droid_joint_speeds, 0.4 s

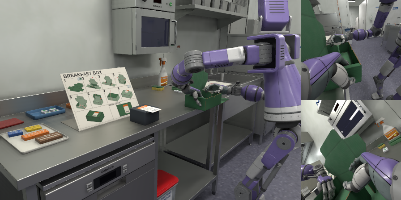R joints 9 23 0 101 113 -48 -17, 419 -108 987, 4 98 -17, 96 1 29, 39, tips 20 22 124, 21 76 125, 5 77 126, -9 79 121. L joints 98 42 -113 85 -37 58 118, 382 96 937, -47 -10 -88, -8 99 -7, 5, tips 16 -38 122, 21 -57 123, 4 -58 123, -12 -60 121. Torso joints 502. Base. Camera -330 1393 1344, 64 -73 -26, -75 -66 1

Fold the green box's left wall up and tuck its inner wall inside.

[0.01, 0.00, 0.00, -0.01, 0.00, 0.00, 0.00, 0.54, 0.000, 0.000, 0.000, 0.000, 0.000, 0.000, 0.000, 0.000, 0.000, 0.000, 0.000, 0.000, -0.11, -0.12, 0.02, -0.27, 0.13, 0.21, -0.01, 1.00, 0.002, 0.006, 0.002, 0.001, -0.006, 0.003, 0.000, 0.000, 0.000, 0.000, 0.000, 0.000, 0.000, 0.000, 0.000, 0.000]
